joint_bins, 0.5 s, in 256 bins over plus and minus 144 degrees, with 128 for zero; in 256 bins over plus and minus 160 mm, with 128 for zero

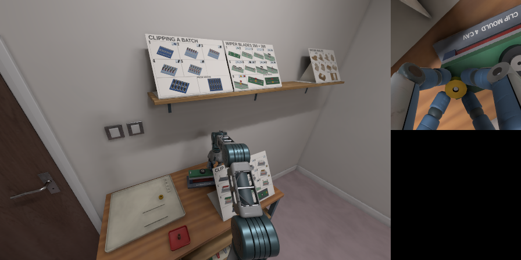R joints 61 -40 47 65 0 68 -23, 600 -327 917, 0 0 -100, 100 3 0, 28, tips 0 -22 158, 23 0 158, 0 25 158, -25 0 158. Torso joints 586. Base. Camera 22 122 1589, 80 -40 -45, -45 -89 0

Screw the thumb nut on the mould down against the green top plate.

128 128 128 128 128 128 129 15 128 135 124 118 128 123 128 118 123 137 128 123 128 128 128 128
